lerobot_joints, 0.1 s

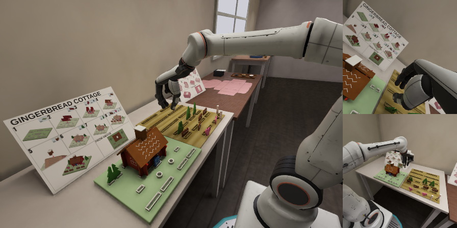R joints 9 -15 108 -12 55 -24, 560 -55 197, 6 -8 -100, 100 -2 6, 22, tips 21 45 177, 34 88 178, 9 88 177, -14 57 94, -31 56 84. Torso joints 333. Base. Camera 177 470 482, 51 -73 -46, -83 -56 -5
{"j1.pos": 8.8, "j2.pos": -15.5, "j3.pos": 107.7, "j4.pos": -12.5, "j5.pos": 54.8, "j6.pos": -24.5, "grip.pos": 16, "thumb_x.pos": 21.3, "thumb_y.pos": 45.0, "thumb_z.pos": 176.6, "index_x.pos": 33.6, "index_y.pos": 87.9, "index_z.pos": 177.9, "middle_x.pos": 9.0, "middle_y.pos": 88.2, "middle_z.pos": 177.5, "ring_x.pos": -13.8, "ring_y.pos": 57.2, "ring_z.pos": 93.6, "little_x.pos": -30.6, "little_y.pos": 55.9, "little_z.pos": 84.2, "t1.pos": 333.1, "forward.pos": 0.0, "left.pos": 0.0, "turn_left.pos": 0.0}

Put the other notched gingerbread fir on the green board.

{"j1.pos": 17.5, "j2.pos": -14.2, "j3.pos": 109.7, "j4.pos": -1.7, "j5.pos": 52.9, "j6.pos": -36.5, "grip.pos": 16, "thumb_x.pos": 21.4, "thumb_y.pos": 44.9, "thumb_z.pos": 176.6, "index_x.pos": 33.6, "index_y.pos": 88.0, "index_z.pos": 177.9, "middle_x.pos": 9.0, "middle_y.pos": 88.2, "middle_z.pos": 177.5, "ring_x.pos": -13.9, "ring_y.pos": 57.2, "ring_z.pos": 93.6, "little_x.pos": -30.4, "little_y.pos": 55.9, "little_z.pos": 83.8, "t1.pos": 333.0, "forward.pos": 0.0, "left.pos": 0.0, "turn_left.pos": 0.0}
